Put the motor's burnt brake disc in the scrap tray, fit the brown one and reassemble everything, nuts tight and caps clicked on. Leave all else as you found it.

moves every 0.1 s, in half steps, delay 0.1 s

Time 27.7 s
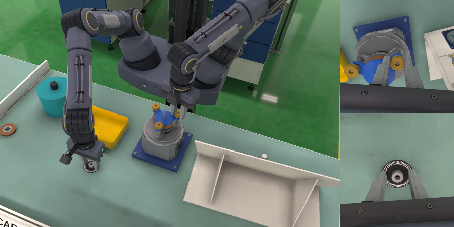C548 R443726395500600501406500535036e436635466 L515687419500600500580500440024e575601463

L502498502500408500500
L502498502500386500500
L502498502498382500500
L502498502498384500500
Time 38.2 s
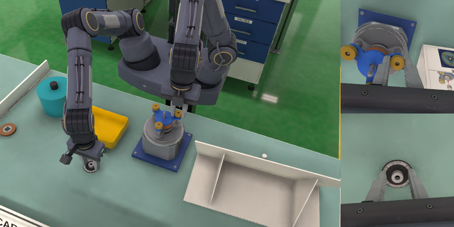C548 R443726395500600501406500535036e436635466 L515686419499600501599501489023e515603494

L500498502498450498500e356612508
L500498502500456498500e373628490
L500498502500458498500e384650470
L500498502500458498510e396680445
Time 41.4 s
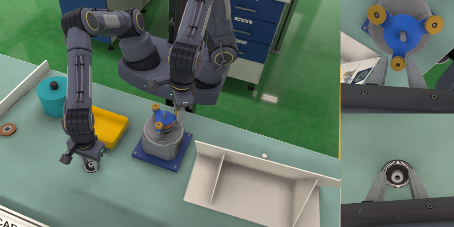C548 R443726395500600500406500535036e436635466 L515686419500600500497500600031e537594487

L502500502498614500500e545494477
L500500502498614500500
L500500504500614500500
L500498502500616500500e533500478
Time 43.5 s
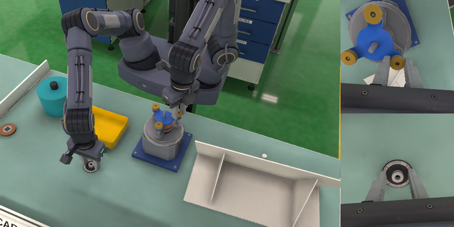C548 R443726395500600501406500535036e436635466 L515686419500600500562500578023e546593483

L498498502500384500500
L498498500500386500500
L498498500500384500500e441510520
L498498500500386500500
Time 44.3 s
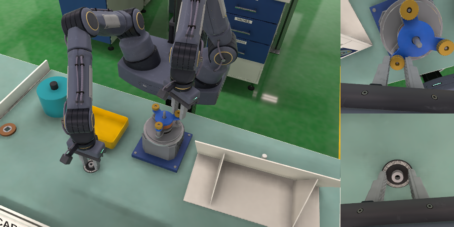C548 R443727395500600501406500535036e436635466 L515686420500600501416500554023e523599493

L498498498498382500500e431536513
L500498498498384500500
L500498496498384500500e430544507
L500498496498384500500
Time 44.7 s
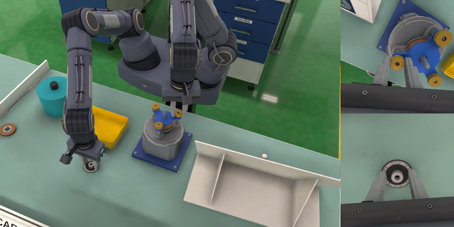C548 R443726395500600501406500535036e436635466 L515686420500600500404500473023e510606495

L500498496498384500500
L500498498500382500500e442552498
L500498498500382500500
L500498498500384500500
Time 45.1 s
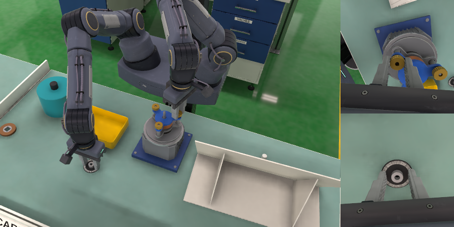C548 R443727395500600501406500535036e436635466 L515686420500600500456500410023e498616496

L502498498500386500500e453552489
L502498498500384500500
L502498500500386500500e461554485
L502498500500382500500
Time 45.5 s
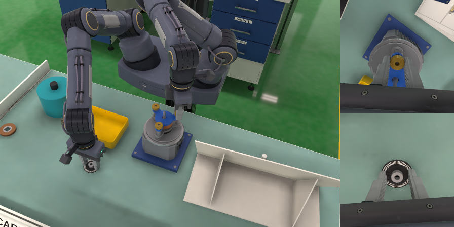C548 R443727395500600500406500535036e436635466 L515686420500600500536500407023e489627494

L500498500500382500500
L500498500500386500500e473550482
L500498500500386500500
L500498502500386500500e477550480
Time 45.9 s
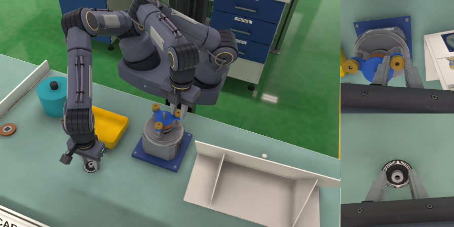C548 R443727395500600501406500535036e436635466 L515686419501600500594499465023e483637491

L500498502500388502500
L500498502500394502510e478558475
L498498502500428502507e482556473
L498496502500474500500
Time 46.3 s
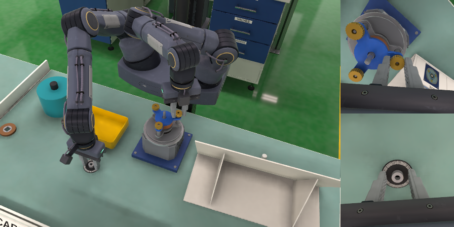C548 R443727395500600501406500535036e436635466 L515686419500600500594500534032e479648486

L502498502500532500500e511470509
L504500502500582500500
L502500502500608500500
L502500502500616498500
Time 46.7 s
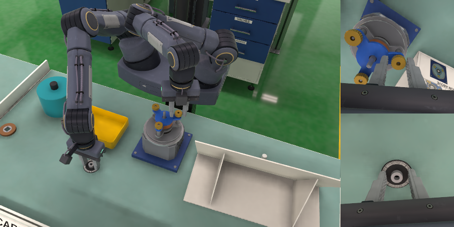C548 R443727395500600500406500535036e436635466 L515686419500600500599500489030e482640490

L502498502500616500500e521454515
L502498502500614500500
L502498500500616500500
L502498502498616500500e529454512
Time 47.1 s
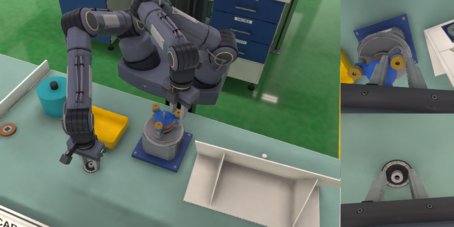C548 R443727395500600501406500535036e436635466 L515686419500600500558500418030e487629493

L502498502498614500500
L502500502500616500500
L502498500500616498500e540450505
L502498502500616500500
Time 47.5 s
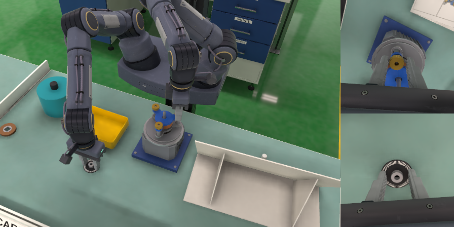C548 R443727395500600501406500535036e436635466 L515686419500600500478500402030e495619495

L500498502500614500500e544454503
L502498502500616500500
L502498502498616500500e552458499
L502498502500614500500
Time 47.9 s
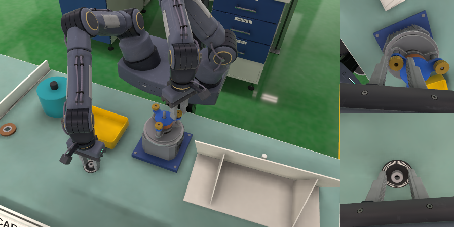C548 R443727395500600501406500535036e436635466 L515686419500600500413500451030e506609496

L500500502500614500500
L500498502500614500500e559462488
L502498504500614500500
L502498502498614498500
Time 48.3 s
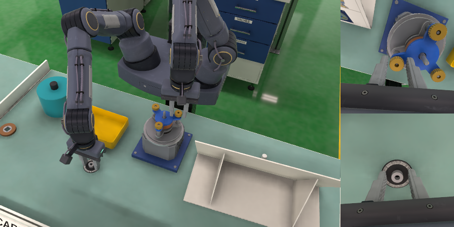C548 R443726395500600500406500535036e436635466 L515686419500600500405500532030e519601494

L502500502498616500500e561472482
L500500502500616500500
L502498502500614500500
L502498502500616500500e557486476
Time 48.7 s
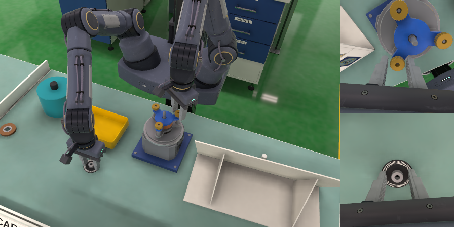C548 R443727395500600500406500535036e436635466 L515686419500600500461500592030e533595489

L502498502500614500500
L500498502500616500500
L500498502500614500500e543494479
L500500502498614500500
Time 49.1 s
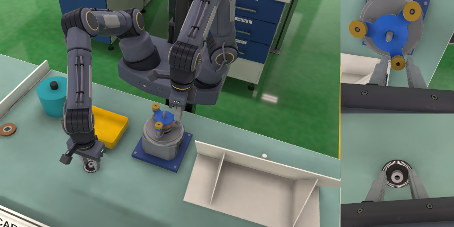C548 R443727395500600500406500535036e436635466 L515686419500600500542500591030e543593485

L500500502500614500500
L502498504500616500500e533500480
L502498502500614500500
L500498504500614500500
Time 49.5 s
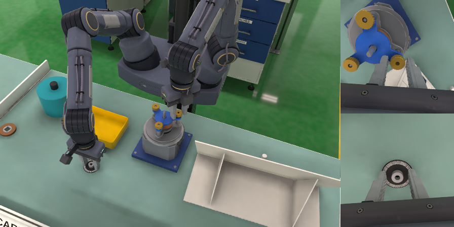C548 R443727395500600500406500535036e436635466 L515686419500600500595500530030e551593481

L500500502500578500500
L500498502500532500500
hold
L500498502500500500469
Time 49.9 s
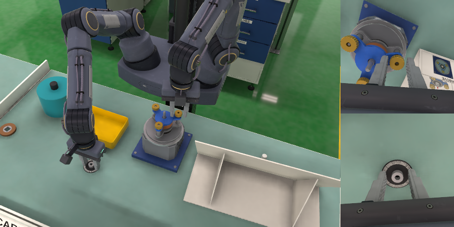C548 R443727395500600500406500535036e436635466 L515686419501600500600499495030e554593479

hold
hold
hold
hold
hold
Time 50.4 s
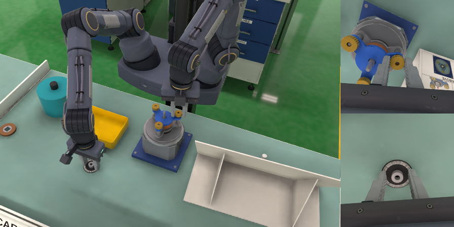C548 R443727395500600501406500535036e436635466 L515686419501600500600499495023e554593479

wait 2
L500496502
L500494502498492500500
L500492502498454500500e487498511
L500492502500412500500e475498516
L500492502500390500500e469498516
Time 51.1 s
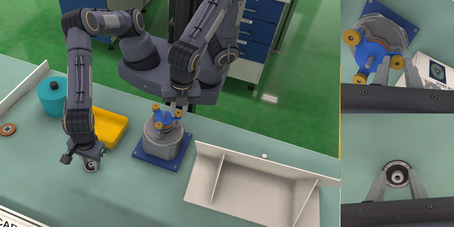C548 R443727395500600501406500535036e436635466 L515686419501600500596499526023e551593481

L500492502500382500500e465500518
L500492502498386500500e463500519
L500492502498386500500e459502519
L498492502500386500500e455504519
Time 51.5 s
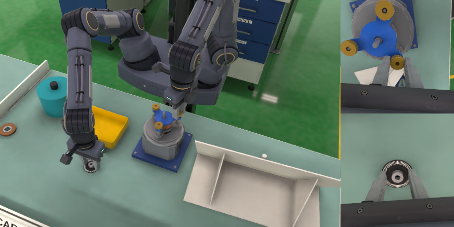C548 R443726395500600501406500535036e436635466 L515686420500600500544500590023e544593485

L498492500500384500500e451508519
L498492500498384500500e445510522
L498492500498386500500e441514522
L498492500500386500500e439518520
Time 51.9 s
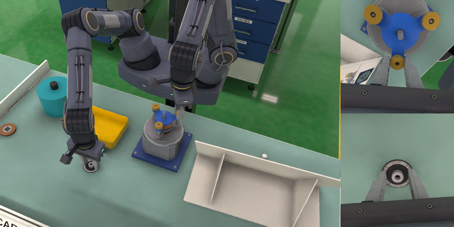C548 R444726395500600501406500535036e436635466 L515686420500600500464500593023e533595489

L498492498498382500500e435522518
L498492498498386500500e435524516
L498492498498386500500e433528515
L498492498498384500500e433534515
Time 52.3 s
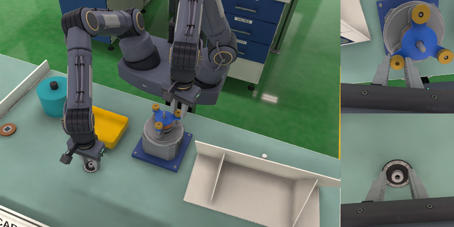C548 R443726395500600501406500535036e436635466 L515686420500600501406500535023e520600494

L500492498498384500500e435538510
L500492498498382500500e434542506
L500492498498386500500e438544504
L500492498498386500500e440548500
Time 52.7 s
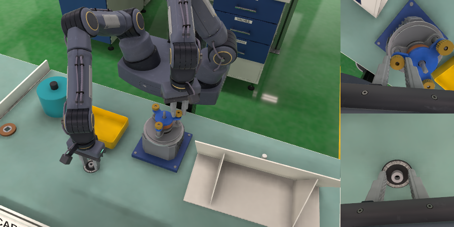C548 R443727395500600501406500535036e436635466 L515686420500600500411500454023e507608496

L500492498498384500500e444548498
L500492498498382500500e447550494
L500492498500386500500e453550491
L502492498500386500500e455552489
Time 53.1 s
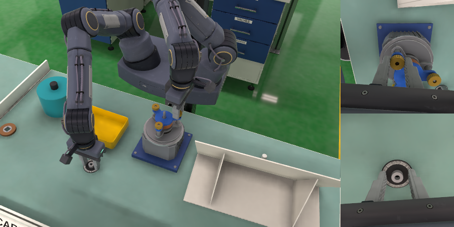C548 R443727395500600501406500535036e436635466 L515686420500600500475500403023e496619495

L502492498500384500500e457552487
L502492500500386500500e463548486
L502492500500382500500e467550484
L500492500500382500500e469550484
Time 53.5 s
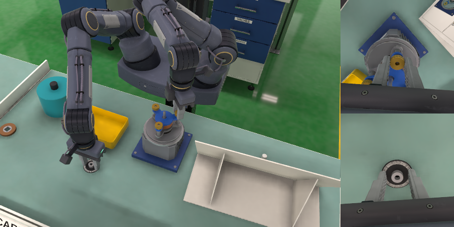C548 R443727395500600501406500535036e436635466 L515686420500600500556500417023e487629493

L500492500500386500500e473548482
L500492500500386500500e477546482
L500492502500386500500e481544481
L500500502500388502500e483544479
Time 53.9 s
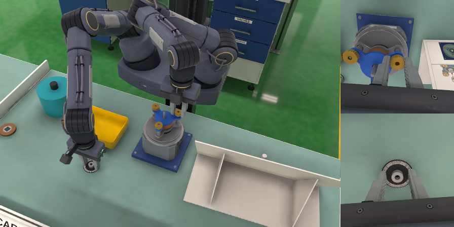C548 R443727395500600500406500535036e436635466 L515684419501600500599499484023e482639490

L500502502500394502500e480554473
L500502502500430502500e482556473
L500502502502468500500
hold
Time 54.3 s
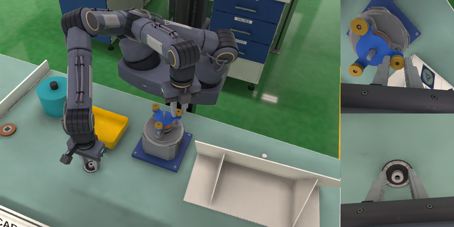C548 R443727395500600501406500535036e436635466 L515685419501600500593499536023e479648486

hold
R500474502 L498492502500500502500
R504450504500508500500 L498480502e502496494
R519428511498542500500 L498462502e503496488
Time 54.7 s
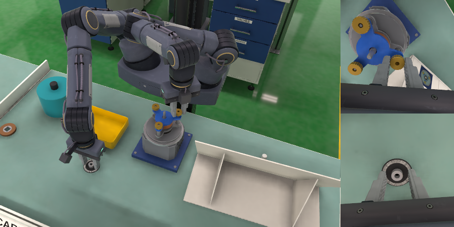C548 R444722395500600500407500537036e436633467 L515683419501600500593500536023e479648485

R534422522500580500500 L508456503500508502500e509480487
R552418533500600500500 L542468499500542500500e532422506
R567418540500604500500 L576490493500582500500e551392509
R575420545500606500500 L598510491500604500500
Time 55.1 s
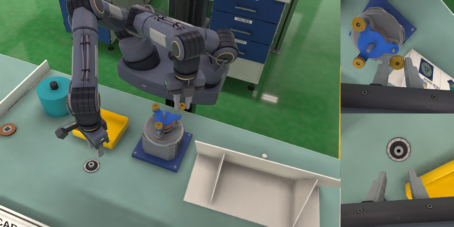C548 R451708400500600500440500580036e441623472 L519677419500600500598500518023e482641485

R577424547502606500500 L605522489500608498500
R577432547502604500500 L605526489500606498500
R579434547500604500500e547456543 L607530489500606498500
R584432551500606500500 L610532491498608498500
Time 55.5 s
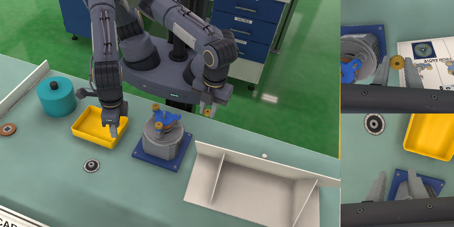C548 R470691410500600500521500598036e455609484 L544682416500600500577500436023e498619480

R582436551500604500500 L606534493498606498500
R584440553502606500500 L606536493500608498500e593442458
R582448551500602500500 L600534491500604498500
R563470538500578500500e552482533 L576526493500580498500
